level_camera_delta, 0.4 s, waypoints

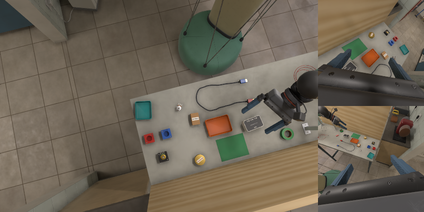R -207 477 392, 38 61 -69, -72 -27 -64, 110. L 359 774 49, -56 67 -49, -77 -20 61, 110. Camera 974, 0 99 13, 100 0 0

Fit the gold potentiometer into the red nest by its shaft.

R500500500500500500500 L419509478493475498500
